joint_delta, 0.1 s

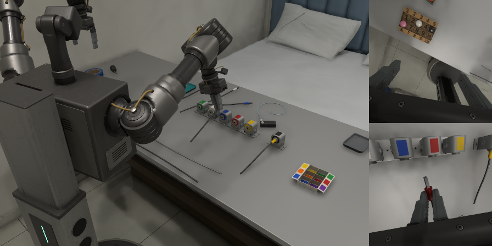R joints 117 13 -133 85 -77 24 158, 574 -277 130, -6 -32 -95, -10 -94 33, 10. L joints -30 147 48 98 -83 46 139, 475 338 355, 0 0 -100, 0 -100 0, 110. Torso joints 652. Base. Camera -586 -794 861, 73 43 -54, 49 -87 -3

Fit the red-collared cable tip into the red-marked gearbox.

R458504468481499479542490 L500501500499500500499500 B500500500
